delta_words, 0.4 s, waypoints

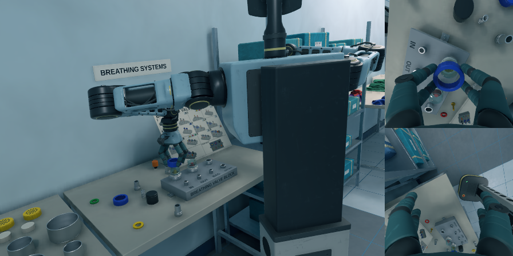R 424 231 1225, 0 100 0, 27 0 -96, 112, tips 19 -66 131, 19 66 131, -19 66 131, -19 -66 131. L -113 406 1038, 0 100 0, -90 0 44, 41, tips 19 28 131, 19 -29 131, -19 -29 131, -19 29 131. Base. Camera 525, -2 25 97, 100 9 0

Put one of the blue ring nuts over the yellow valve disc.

R right 0i500500500 L down 33 close 15t500494499i500509498m500511498r500490498 B500500500
